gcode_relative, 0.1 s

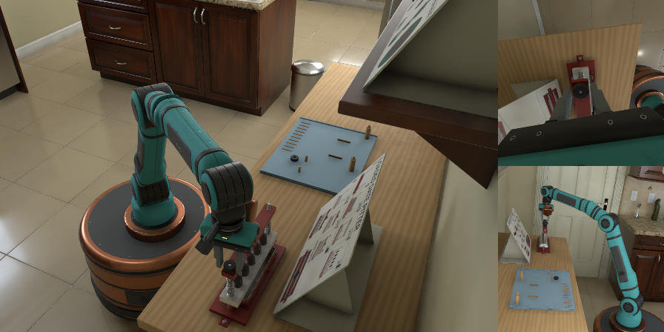R 823 -321 180, 0 0 -100, -92 -39 0, 35. Base. Camera 1278 -783 948, -52 60 -61, 75 66 1

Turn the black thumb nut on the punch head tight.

G91 G1 X-0.1 Y0.3 Z-0.5 A0.0 B0.0 C1.8 S21.3
